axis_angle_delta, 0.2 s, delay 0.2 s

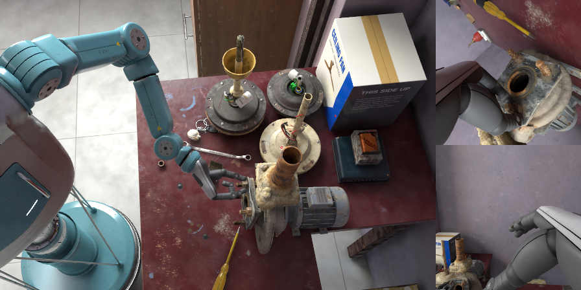R 424 -83 556, -12 79 -60, 81 43 40, 96, tips 15 -12 123, 21 106 124, 4 106 125. L 440 437 141, 73 67 -14, -65 74 18, 6, tips 16 -31 124, 15 -61 125, 7 -44 70. Camera 633 92 1256, -26 32 -91, 78 63 0

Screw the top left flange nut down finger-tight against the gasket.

right position: 0.0 0.0 0.0
left position: 0.0 0.0 0.0; rotation: 0.73 0.67 -0.15 41.4; gripper: 0.0; thumb: 0.0 -0.5 -0.2; index: 0.1 0.6 -0.2; middle: 0.0 0.0 -0.4
